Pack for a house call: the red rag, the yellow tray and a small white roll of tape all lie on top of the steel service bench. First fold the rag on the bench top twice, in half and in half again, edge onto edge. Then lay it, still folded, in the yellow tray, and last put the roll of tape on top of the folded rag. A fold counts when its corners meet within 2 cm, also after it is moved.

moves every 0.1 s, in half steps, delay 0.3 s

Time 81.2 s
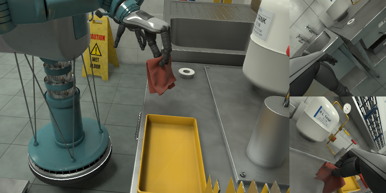C532 R513566399529593480574464443000t516540626i521554626m504550627e424533378 L487596498500600500400500508096t515512623i521394624m504394625e490559566

R512506480505538504500
R510506478507540504500
R510506478507538504500
R512506480505536504500e542486512
R511508482506534502500e538442496
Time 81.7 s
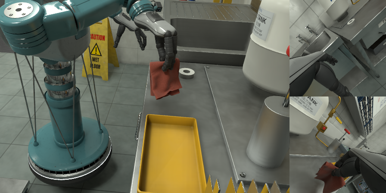C532 R516567393517596477549471417000t516540626i521554626m504550627e437544384 L487596498500600500400500508096t515512623i521394624m504394625e490559566

R510506480506536502500e538420492
R509506475507538504500e536424497
R508506477505536504500e536442506
R509504482506532502500e532462511
R506504485506524502500e523474508
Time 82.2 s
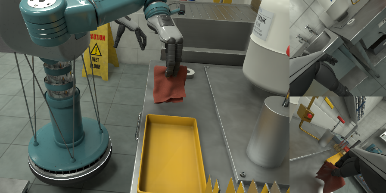C532 R519569389508597478523477405000t516540626i521554626m504550627e448537386 L487596498500600500400500508096t515512623i521394624m504394625e490559566

R505502489503518503500e520480510
R504502495501510502500e511488505
R502500499500504500500
hold
R500500500
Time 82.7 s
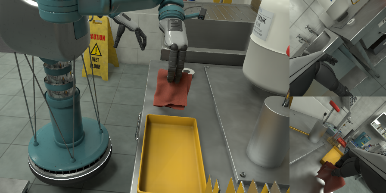C532 R520571384499598482494482402000t516540626i521554626m504550627e456527388 L487596498500600500400500508096t515512623i521394624m504394625e490559566

hold
hold
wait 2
R497508481507500498500
R495514459514500495500
R493516444516500494500
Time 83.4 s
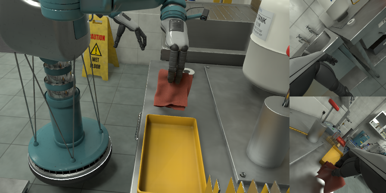C532 R521571384499598482492482402000t516540626i521554626m504550627e456527388 L487596498500600500400500508096t515512623i521394624m504394625e490559566

R493514442518500495500
R493512442518500495500
R495512443519500493500
R493516442519498493500
R495518445519498493500
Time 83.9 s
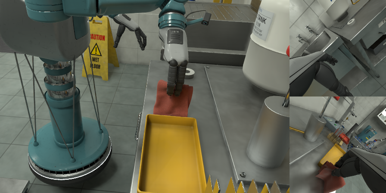C532 R520574373502600495492495400000t516540626i521554626m504550627e450527385 L487596498500600500400500508096t515512623i521394624m504394625e490559566

R495522445519498493500
R495524445519500493500
R494524446519500493500
R494524446516498494500
R494522446517498492500
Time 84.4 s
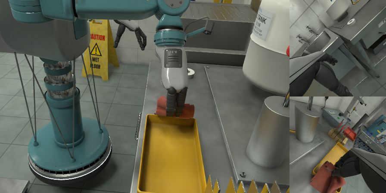C532 R519578360507599511493511401000t516540626i521554626m504550627e443527382 L487596498500600500400500508096t515512623i521394624m504394625e490559566

R494522446517498492500
R494524446514498494500
R496524447512498495500
R496524455509500496500
R497522466507500498500
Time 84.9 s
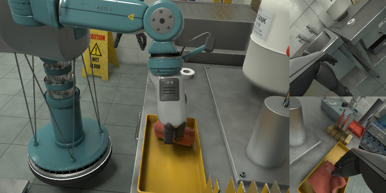C532 R518585345513595529496529405000t516540626i521554626m504550626e443528382 L487596498500600500400500508096t515512623i521394624m504394625e490559566

R497514481
R500504492
hold
hold
hold
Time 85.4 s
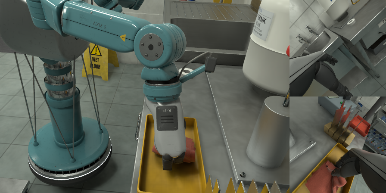C532 R517590337515592535497536407000t516540626i521554626m504550626e451530386 L487596498500600500400500508096t515512623i521394624m504394625e490559566

Rt500511496i500494498m500498498
R499498498t499492500i500512501m499514501
Rt500475500i500530501m500532501
R501496498t500462499i499532499m500534500
R501498498m501522498
R499498496i500517497m501514498
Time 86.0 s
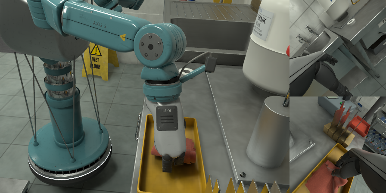C532 R517589336515593535497535407006t515538626i521559627m504558627e451530386 L487596498500600500400500508096t515512623i521394624m504394625e490559566

R499488496494500500500m500516498
R499474498487500503500i500509499m500515499
R500454500481498503500i500501500m500506500e469476483
R501438502476494504500i500498501m500498501
R502430509474486505500m500495501
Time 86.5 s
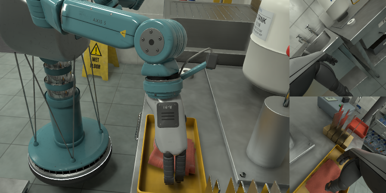C532 R517587335514594532497533405076t515502625i521593625m504592625e450529385 L487596498500600500400500508096t515512623i521394624m504394625e490559566

R503428519474478505500
R508444539480472505500i500499500
R514466562489468503500
R519486580494464500500
R523498591496462499500
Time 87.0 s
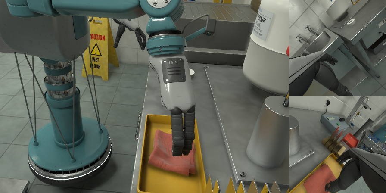C532 R517571337509599512508511401076t515502624i521592626m504592625e442524381 L487596498500600500400500508096t515512623i521394624m504394625e490559566

R521502597498462501500
R523504598498462501500
R523504598498462501500
R521504597498462499500
R523504598498462499500e510496503
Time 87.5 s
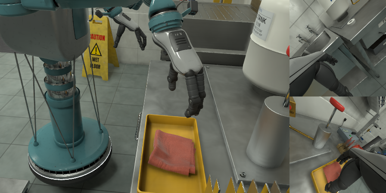C532 R522568360505600508540505408076t515502624i521592625m504592625e436523379 L487596498500600500400500508096t515512623i521394624m504394625e490559566

R523504598498462499500
R523502598498462501500
R521504597498462501500
R521504597498464499500
R523504598498464499500
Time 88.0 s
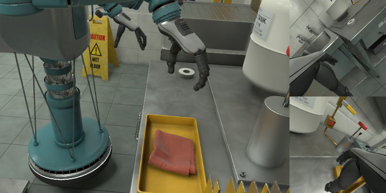C532 R527569385502600506568503427076t515502624i521592625m504592625e437523379 L487596498500600500400500508096t515512623i521394624m504394625e490559566

R523502598498462501500
R521504597496462501500e541504517
R521504597496462499500e539500517
R521504595498462499500
R519510588498462501500
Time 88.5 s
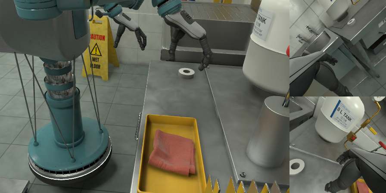C532 R532570408501600503587501451076t515502624i521592625m504592625e445525383 L487596498500600500400500508096t515512623i521394624m504394625e490559566

R518524578498466501500
R512546555498478499500
R507564533500490500500
R504564516
R503550505
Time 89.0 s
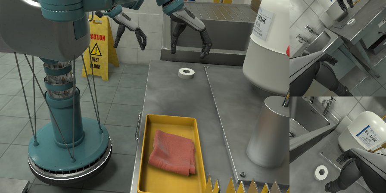C532 R537574433500600500599500484076t515502624i521592625m504592625e456527388 L487596498500600500400500508096t515512623i521394624m504394625e490559566

R500526500
R498510499
hold
hold
hold
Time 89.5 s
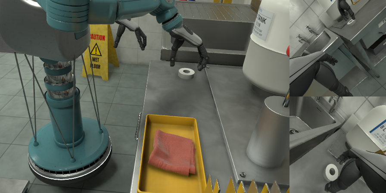C532 R537586436499600500599501487076t515502624i521592625m504592625e458533391 L487596498500600500400500508096t515512623i521394624m504394625e490559566

R499480487499506498500t500505500i500495500m500495500
R497460474499514496500t500511500i500489500m500489500
R495446459499522496500t500511500i500488500m500488500e485472486
R493446448497528495500t500511500i500489500m500488500
R491460442496534493500t500510500i500488500m500488500
R490478439496536493500t500510500i500495500m500495500
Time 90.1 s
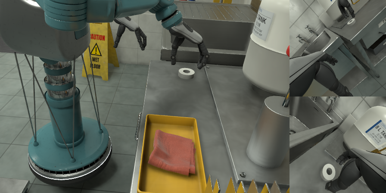C532 R537582434501600500598499482066t516506625i521587626m504587625e457532390 L487596498500600500400500508096t515512623i521394624m504394625e490559566

R488492437494536492500t500508500i500494500m500495500
R489500435494536492500t500502499i500496499m500497499
R487502434494536492500t500511497i500488497m500492498
R488502432493536494500t499500500i500499500m500499500
R488502432493536494500t500510498i500495499m500498499
